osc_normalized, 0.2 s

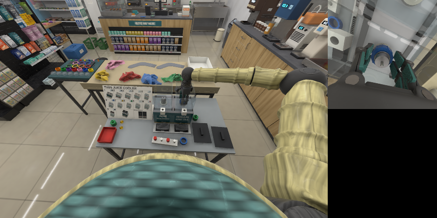R 745 -138 220, 0 0 -100, 99 11 0, 56. Base. Head 1 50. Camera 127 2 845, 64 2 -77, 3 -100 0

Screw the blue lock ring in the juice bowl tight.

[0.006, 0.001, -0.001, -0.007, 0.000, -0.628, 0.18, 0.000, 0.000, 0.000, 0.000, 0.000]
